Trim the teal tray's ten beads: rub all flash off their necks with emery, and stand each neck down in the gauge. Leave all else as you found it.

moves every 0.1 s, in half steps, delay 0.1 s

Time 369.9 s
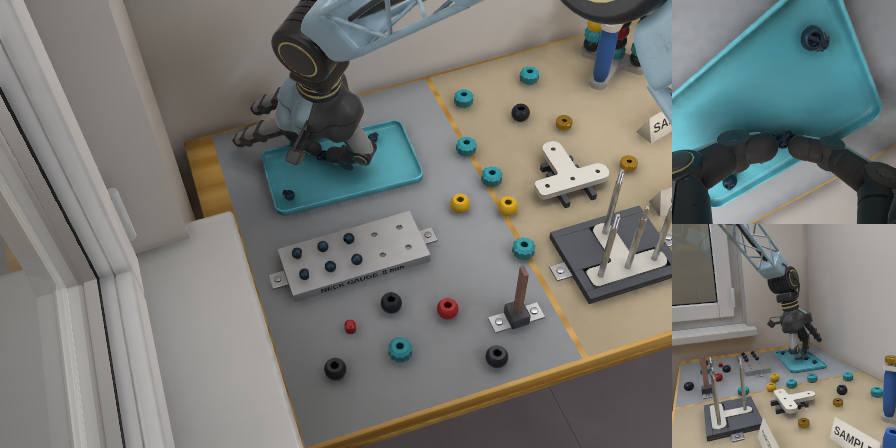C551 R481730468494597522410486540008t500482658i530619662m500514660r470620661e553592390

R500480500i500496503
R500474500r500494504
R500478500i500497502m500497499r500496503
R500488500
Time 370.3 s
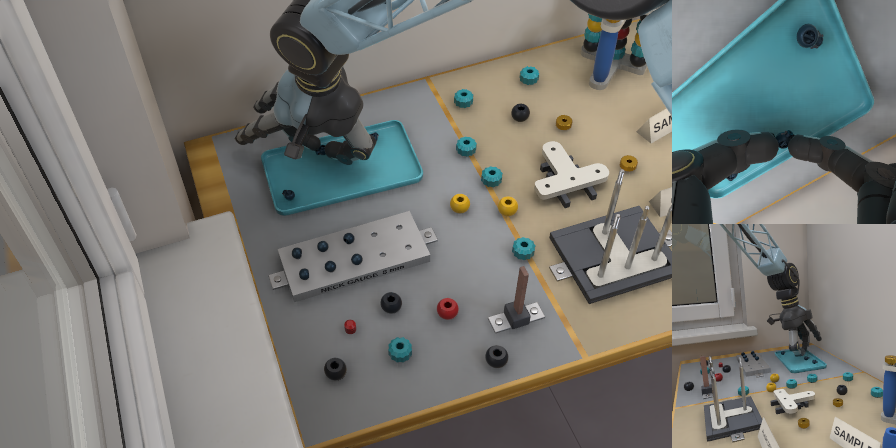C551 R481725468494597522410486540008t500483658i530615665m500514660r470613666e554589389

Ri500497502r500498502
hold
hold
R512496484500488500500
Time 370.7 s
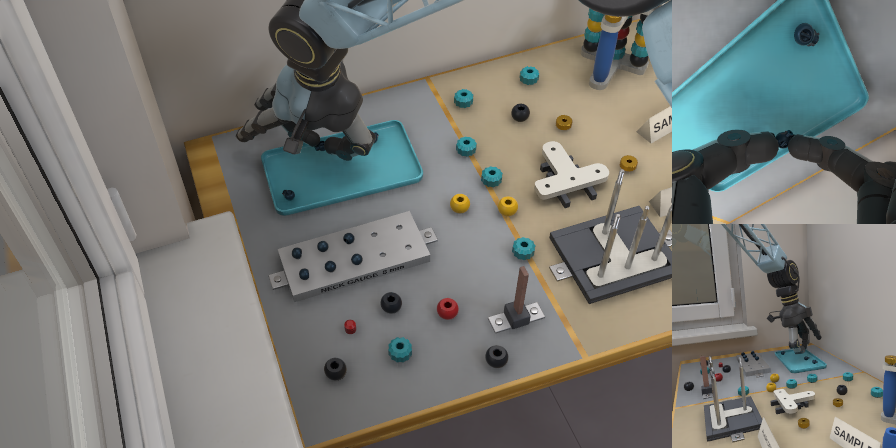C551 R481725468494597522410486540008t500483658i530612667m500514660r470611668e554589389

R524492467500474500500i500498501r500501499
R539484448501460501500
R549484432501450501500
R556486422501442501500r500499500
